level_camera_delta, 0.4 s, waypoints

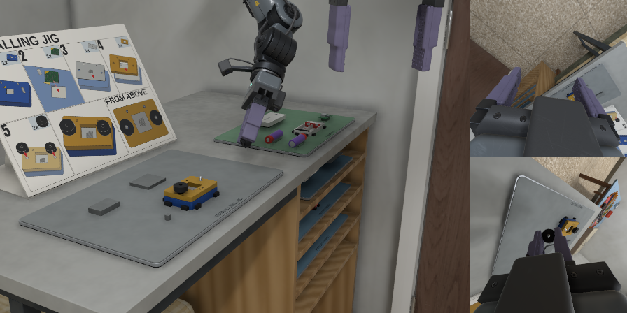R 25 304 1004, -29 74 -61, 24 -56 -79, 22. L 171 97 638, -2 100 1, -99 -2 -14, 94. Camera 382, 0 32 95, 100 0 0

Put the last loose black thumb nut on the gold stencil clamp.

R463503453474558430495 L500500500
